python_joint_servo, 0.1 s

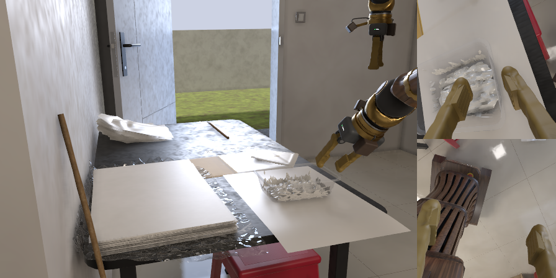R joints 124 46 68 133 109 77 -100, 327 -169 262, 0 0 -100, 0 -100 0, 100. L joints 43 87 95 140 -164 -39 32, 348 284 73, 59 -26 -77, -70 -65 -31, 37. Torso joints 365. Camera 176 1110 345, 50 -83 -26, -86 -51 -2
right.servo_j([2.170, 0.804, 1.186, 2.315, 1.903, 1.352, -1.746])
right.gripper.move(0.100)
left.servo_j([0.757, 1.510, 1.666, 2.436, -2.854, -0.677, 0.551])
left.gripper.move(0.037)
torso.move(0.365)

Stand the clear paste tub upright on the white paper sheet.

left.servo_j([0.851, 1.577, 1.706, 2.522, -2.666, -0.721, 0.454])
left.gripper.move(0.077)
